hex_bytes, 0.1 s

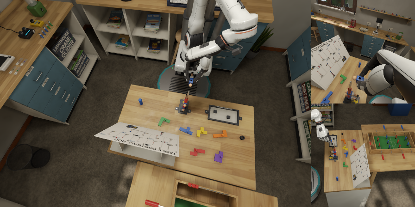R 143 625 409, -13 92 -37, -96 -3 27, 4, tips 22 47 176, 24 80 179, 9 64 89, -14 61 79, -31 59 72. Base. Camera 958, -5 91 40, 100 6 0

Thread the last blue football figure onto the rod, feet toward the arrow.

8547DA83F7FA80080DFFF800800800800800800800800800800800800800800800800800800
